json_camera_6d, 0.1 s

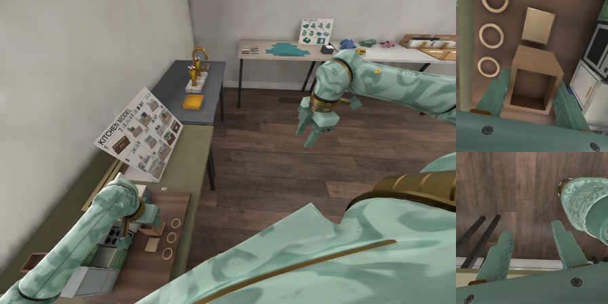R 256 -49 512, 0 64 77, 19 76 -63, 48. L -273 248 532, -1 64 76, -100 -7 4, 50. Base. Head -26 50. Camera 668, 0 -64 -77
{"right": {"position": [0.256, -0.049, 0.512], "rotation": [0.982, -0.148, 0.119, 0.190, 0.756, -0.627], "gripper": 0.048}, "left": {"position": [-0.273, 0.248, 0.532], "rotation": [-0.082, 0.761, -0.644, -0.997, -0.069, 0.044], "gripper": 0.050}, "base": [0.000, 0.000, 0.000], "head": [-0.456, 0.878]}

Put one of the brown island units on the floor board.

{"right": {"position": [0.256, -0.049, 0.512], "rotation": [0.982, -0.147, 0.119, 0.190, 0.756, -0.627], "gripper": 0.048}, "left": {"position": [-0.271, 0.248, 0.533], "rotation": [-0.082, 0.761, -0.643, -0.997, -0.070, 0.045], "gripper": 0.044}, "base": [0.000, 0.000, 0.000], "head": [-0.456, 0.878]}
